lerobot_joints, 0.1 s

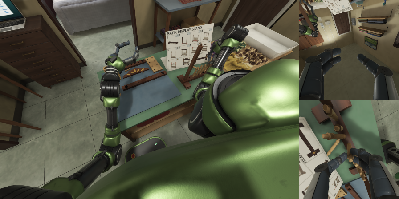R joints 56 43 89 20 -100 155, 450 -710 147, -6 2 -100, -93 37 6, 5, tips 0 -11 145, 12 10 146, -12 12 147. L joints -32 13 124 -14 -26 -84, 553 -155 362, 38 -90 23, 86 43 27, 39, tips 0 29 145, 12 -28 146, -12 -27 146. Torso joints 485. Base. Head -26 61. Camera 92 -31 673, 43 -21 -88, -43 -90 0
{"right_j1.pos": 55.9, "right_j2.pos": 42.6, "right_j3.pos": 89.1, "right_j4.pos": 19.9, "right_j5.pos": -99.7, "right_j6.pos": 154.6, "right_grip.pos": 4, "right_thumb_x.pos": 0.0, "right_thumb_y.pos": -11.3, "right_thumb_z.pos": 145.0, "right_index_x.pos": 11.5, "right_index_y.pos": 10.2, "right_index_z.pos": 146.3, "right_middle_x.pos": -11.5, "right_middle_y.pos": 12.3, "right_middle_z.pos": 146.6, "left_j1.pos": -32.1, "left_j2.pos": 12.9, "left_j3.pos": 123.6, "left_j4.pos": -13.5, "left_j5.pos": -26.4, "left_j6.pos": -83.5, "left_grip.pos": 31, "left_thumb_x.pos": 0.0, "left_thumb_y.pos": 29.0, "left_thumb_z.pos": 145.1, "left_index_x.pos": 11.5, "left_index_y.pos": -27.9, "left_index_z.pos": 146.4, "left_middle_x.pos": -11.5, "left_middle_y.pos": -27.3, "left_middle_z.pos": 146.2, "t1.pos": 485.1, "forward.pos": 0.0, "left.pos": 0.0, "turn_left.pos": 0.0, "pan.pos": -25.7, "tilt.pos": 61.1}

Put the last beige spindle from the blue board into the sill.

{"right_j1.pos": 55.9, "right_j2.pos": 42.0, "right_j3.pos": 89.0, "right_j4.pos": 19.8, "right_j5.pos": -99.0, "right_j6.pos": 154.4, "right_grip.pos": 0, "right_thumb_x.pos": 0.0, "right_thumb_y.pos": -0.3, "right_thumb_z.pos": 140.7, "right_index_x.pos": 11.5, "right_index_y.pos": 1.9, "right_index_z.pos": 143.2, "right_middle_x.pos": -11.5, "right_middle_y.pos": 1.3, "right_middle_z.pos": 142.5, "left_j1.pos": -32.1, "left_j2.pos": 12.9, "left_j3.pos": 123.6, "left_j4.pos": -13.5, "left_j5.pos": -26.4, "left_j6.pos": -83.5, "left_grip.pos": 32, "left_thumb_x.pos": 0.0, "left_thumb_y.pos": 29.3, "left_thumb_z.pos": 145.0, "left_index_x.pos": 11.5, "left_index_y.pos": -27.5, "left_index_z.pos": 146.3, "left_middle_x.pos": -11.5, "left_middle_y.pos": -27.4, "left_middle_z.pos": 146.1, "t1.pos": 485.1, "forward.pos": 0.0, "left.pos": 0.1, "turn_left.pos": 0.0, "pan.pos": -25.6, "tilt.pos": 61.1}
